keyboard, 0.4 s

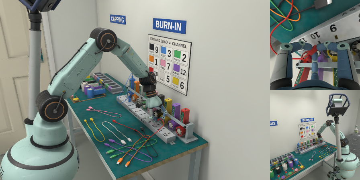R 128 620 1089, 24 95 -22, 54 6 84, 15, tips 0 -17 132, 14 6 130, -13 7 132. Base. Camera 683, 0 37 93, 100 1 0

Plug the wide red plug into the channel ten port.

> d2 f10 w2 x15 thumb 0 -2 0 index 2 2 2 middle -3 2 2
